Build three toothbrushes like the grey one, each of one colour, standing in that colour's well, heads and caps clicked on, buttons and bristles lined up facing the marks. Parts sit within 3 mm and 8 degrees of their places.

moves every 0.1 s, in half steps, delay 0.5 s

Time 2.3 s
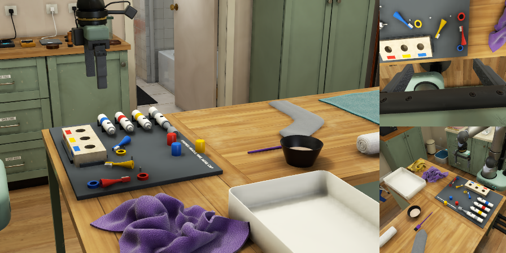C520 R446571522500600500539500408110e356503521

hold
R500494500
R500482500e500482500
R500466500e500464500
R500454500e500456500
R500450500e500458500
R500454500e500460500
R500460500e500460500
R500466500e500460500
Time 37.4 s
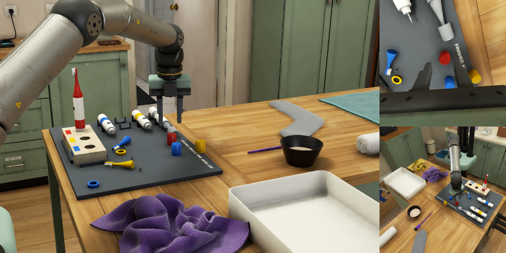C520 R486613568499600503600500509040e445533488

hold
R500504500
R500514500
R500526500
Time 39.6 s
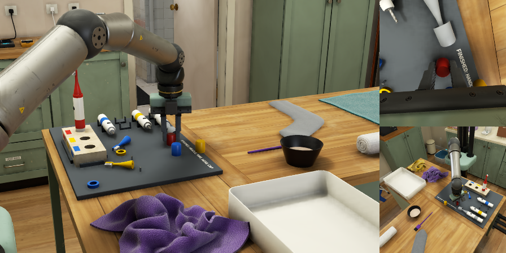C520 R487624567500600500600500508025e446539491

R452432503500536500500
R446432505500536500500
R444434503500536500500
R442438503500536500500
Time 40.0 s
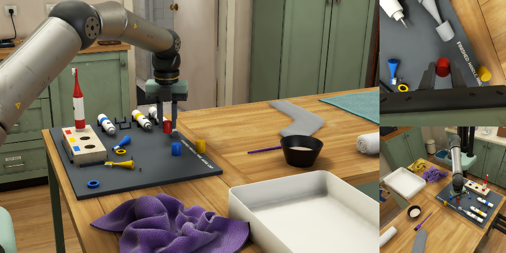C520 R482612568500600500599500487025e441532490

R440438505500536500500
R438440506498536502500
R436442506500536502500
R436444506500536500500
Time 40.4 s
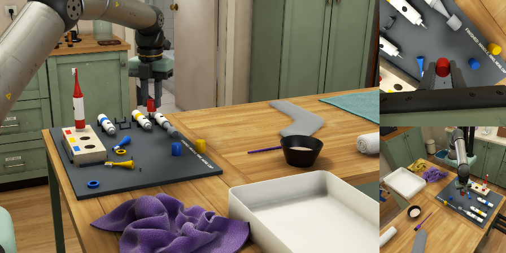C520 R472598569501600501593500463025e435525488

R432444504500536500500
R432448506500536500500
R432452506500536500500
R432458506500536500500e458490500
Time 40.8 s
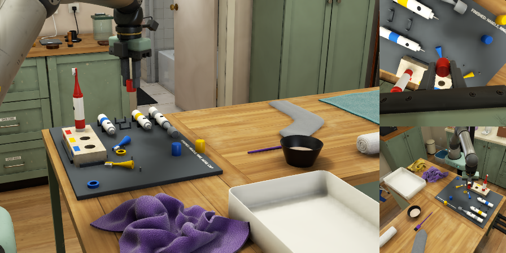C520 R459585569500600500579500439025e427519486

R432464506500536500500
R432474504500536500500
R442492503500534500500
R454508503500532500500
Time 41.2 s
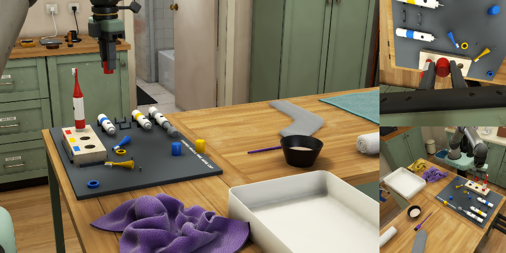C520 R443573570500600500559500419025e418514484

R472518504500524502500
R488520501500516502500
R498512500500508500500
R500504500
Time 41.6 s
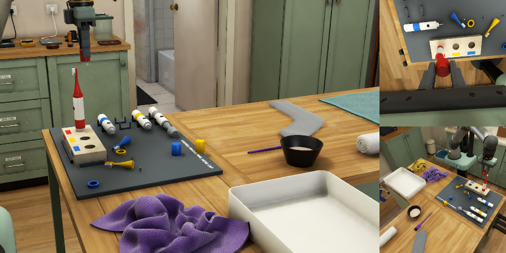C520 R428566571501600500535500406025e410512483

hold
hold
R498502500
R498506498
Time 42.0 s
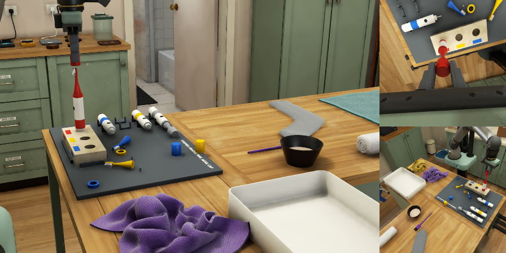C520 R423569572500600500519500402025e406512483

R498514498
R500522500
R500528502
R500530500
R500526500
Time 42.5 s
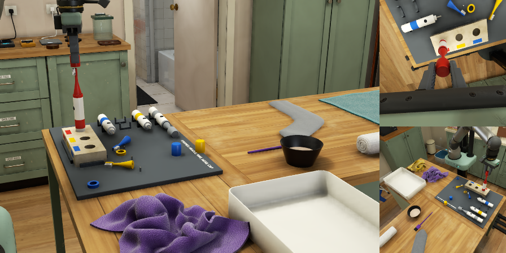C520 R423570572500600500518500402025e406512483

R502520500
R502518500
R500520500
R500520500
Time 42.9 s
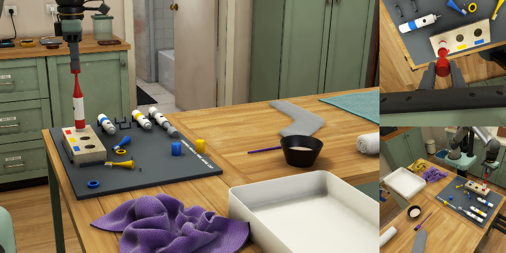C520 R423575572500600500518500402025e405512483

hold
R500510502
R500502502
R500496500
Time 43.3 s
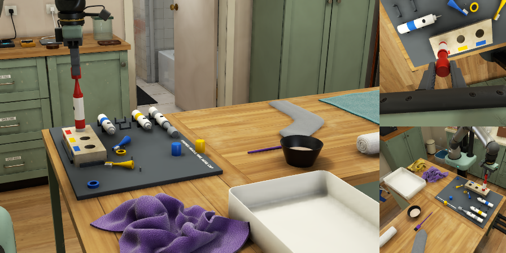C520 R423578572500600501518501402025e405512483

R500490500
hold
hold
hold
R500502500
